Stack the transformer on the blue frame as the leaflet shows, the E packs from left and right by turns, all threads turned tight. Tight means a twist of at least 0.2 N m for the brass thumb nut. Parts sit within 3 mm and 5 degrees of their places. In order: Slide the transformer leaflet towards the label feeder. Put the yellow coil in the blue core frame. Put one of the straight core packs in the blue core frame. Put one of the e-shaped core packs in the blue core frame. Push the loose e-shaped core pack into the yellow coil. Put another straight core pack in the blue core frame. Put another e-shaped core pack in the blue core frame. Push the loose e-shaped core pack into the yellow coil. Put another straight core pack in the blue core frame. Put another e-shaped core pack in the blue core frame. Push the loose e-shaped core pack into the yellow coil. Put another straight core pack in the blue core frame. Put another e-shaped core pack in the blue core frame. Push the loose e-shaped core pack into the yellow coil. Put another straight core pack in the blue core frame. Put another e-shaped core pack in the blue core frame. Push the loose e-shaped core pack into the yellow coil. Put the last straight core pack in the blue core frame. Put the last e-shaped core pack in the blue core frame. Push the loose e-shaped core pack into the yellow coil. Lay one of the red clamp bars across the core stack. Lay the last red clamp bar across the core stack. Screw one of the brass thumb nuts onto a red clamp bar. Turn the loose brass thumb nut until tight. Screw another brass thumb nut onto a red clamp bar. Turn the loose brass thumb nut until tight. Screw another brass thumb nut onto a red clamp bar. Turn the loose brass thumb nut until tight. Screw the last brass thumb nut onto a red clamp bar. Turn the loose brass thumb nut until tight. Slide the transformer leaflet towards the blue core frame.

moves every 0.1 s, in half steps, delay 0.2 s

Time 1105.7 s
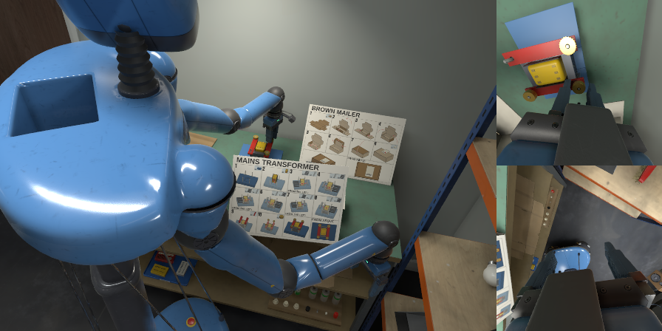C540 R599746403500600500536500407094e524703378 L536742583500600499552501585033e486677522

L500498500500390500467
L500498500502390500500
L500500500500398500500
L500500500500438500500
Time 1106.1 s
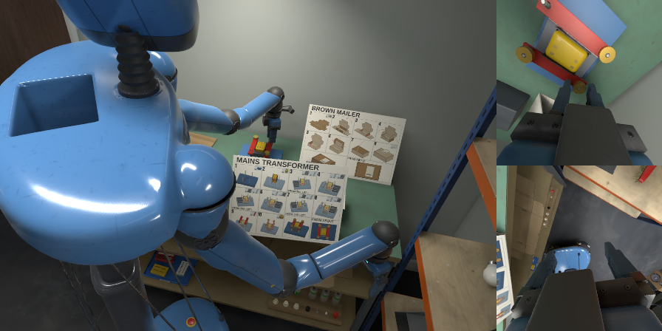C540 R599746403500600500536500407094e524703378 L536742583500600499471501596033e486677522

L500498500500478500500
hold
hold
hold
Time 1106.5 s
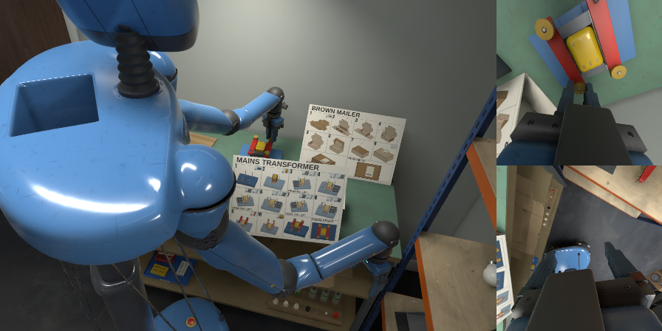C540 R599746403500600500536500407094e524703378 L536742583501600500437501578022e485678521

hold
L500498500500548500500
L500498500500594500500
L500498500500608500500
L500498500500608500500
L500498498500608500500
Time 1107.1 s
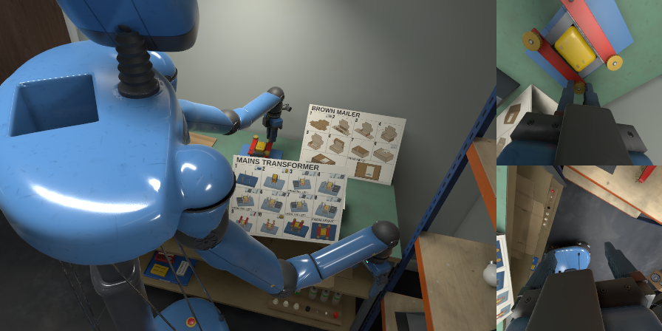C540 R599746403500600500536500407094e524703378 L536742583500600499468501595022e486677521

L500498498500610500500
L500498498500610500500
L498498500500610500500
L498498500500610500500
